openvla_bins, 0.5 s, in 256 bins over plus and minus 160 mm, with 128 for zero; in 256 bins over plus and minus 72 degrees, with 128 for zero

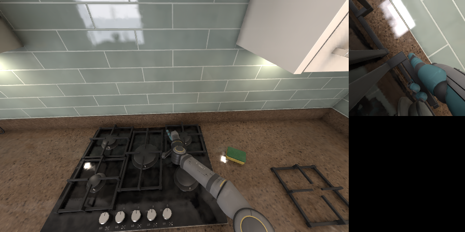R 4 138 734, 7 31 95, -15 -94 32, 0, tips 51 85 63, 18 42 67, 4 39 66. Base. Head 87 43. Camera 617, 0 -73 -68

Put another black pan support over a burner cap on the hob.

125 129 129 127 123 133 0 128 128 128 128 128 128 128 128 128 128 128 128 128 128
